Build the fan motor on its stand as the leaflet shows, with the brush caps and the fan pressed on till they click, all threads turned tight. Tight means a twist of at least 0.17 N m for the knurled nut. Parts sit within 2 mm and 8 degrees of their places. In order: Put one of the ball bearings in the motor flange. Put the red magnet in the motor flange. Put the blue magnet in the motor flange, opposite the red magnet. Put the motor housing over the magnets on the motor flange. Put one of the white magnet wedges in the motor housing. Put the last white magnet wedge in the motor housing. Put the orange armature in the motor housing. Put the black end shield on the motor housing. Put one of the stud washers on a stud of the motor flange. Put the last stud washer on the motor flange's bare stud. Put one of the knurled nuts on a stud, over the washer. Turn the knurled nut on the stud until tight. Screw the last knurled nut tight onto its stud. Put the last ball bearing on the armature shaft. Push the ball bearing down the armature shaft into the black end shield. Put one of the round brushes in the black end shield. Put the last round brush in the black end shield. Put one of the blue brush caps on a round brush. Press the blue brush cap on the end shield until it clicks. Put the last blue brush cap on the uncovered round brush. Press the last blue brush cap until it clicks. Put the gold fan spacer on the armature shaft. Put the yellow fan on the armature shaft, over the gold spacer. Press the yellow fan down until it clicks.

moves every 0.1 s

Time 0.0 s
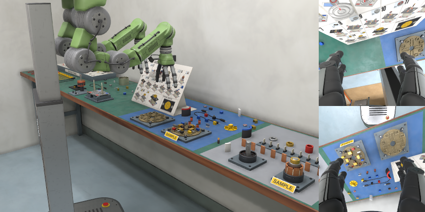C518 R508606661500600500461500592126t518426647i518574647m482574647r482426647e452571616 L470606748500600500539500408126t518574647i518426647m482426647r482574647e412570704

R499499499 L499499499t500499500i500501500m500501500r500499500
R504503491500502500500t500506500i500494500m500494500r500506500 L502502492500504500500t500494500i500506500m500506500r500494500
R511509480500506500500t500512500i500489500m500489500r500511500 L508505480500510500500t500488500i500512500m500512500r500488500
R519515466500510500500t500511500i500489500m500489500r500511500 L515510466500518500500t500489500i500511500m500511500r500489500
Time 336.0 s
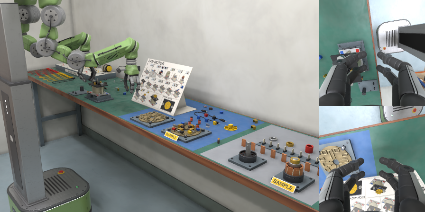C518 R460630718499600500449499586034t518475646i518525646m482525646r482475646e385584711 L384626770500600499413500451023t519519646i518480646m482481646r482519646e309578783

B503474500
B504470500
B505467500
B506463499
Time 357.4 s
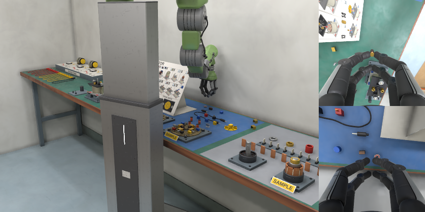C518 R572644738500600500427500569004t519489646i518509645m482508645r482492645e549589665 L436621773500600500435500424004t519510646i518490646m482496646r482506645e448580700

Rt500502500i500498500m500498500r500502500
Rt500505499i500494498m500494498r500506498
Rt500498501i500504501m500504501r500496501
R500502502t500491501i500511501m500511501r500489501
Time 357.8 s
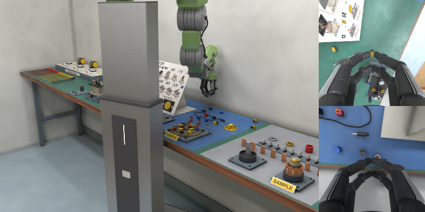C518 R572644738500600500428500570000t519492645i518506645m482506645r482493645e549589665 L436622773500600500435500424004t519510646i518490646m482496646r482506645e448580700

R499508506500499500500t500487501i500515501m500514501r500486501
R499514511500498500500i500511501
R499518514501497500500
R499519513501497500500m500503500
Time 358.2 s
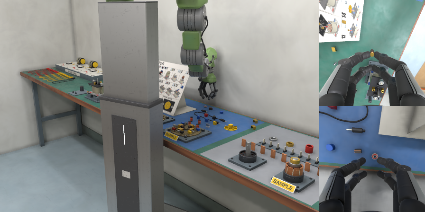C518 R572649743500600500426500568026t519479647i518520647m482520646r482480646e550588669 L436622773500600500435500424004t519510646i518490646m482496646r482506645e448580700

R499519507501498500500
R500516502501498500500
R500512500501498500500
R500507499
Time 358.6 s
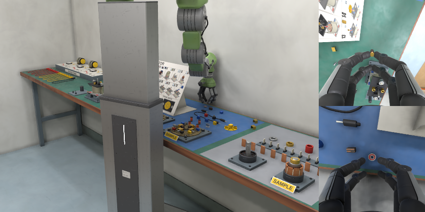C518 R571656745500600500424500565027t519478647i518521647m482522646r482479646e550589671 L436622773500600500435500424004t519510646i518490646m482496646r482506645e448580700

Li500520490
hold
hold
R500506499
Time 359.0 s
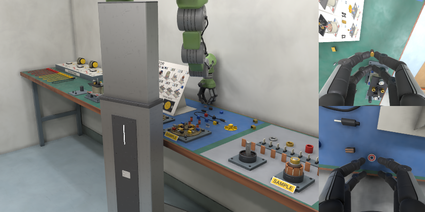C518 R571657745500600500424500565027t519478647i518521647m482522646r482479646e550589671 L436622773500600500435500424004t519510646i518490646m482496646r482506645e448580700

R500512499
R500512499
R500509499
R501504499
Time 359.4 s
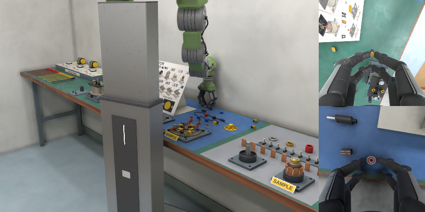C518 R571662746500600500424500565026t519478647i518520646m482522646r482479646e550589672 L436622773500600500435500424004t519510646i518490646m482496646r482506645e448580700

Ri500501500
hold
hold
Rt500505500i500496500m500496500r500504500
hold
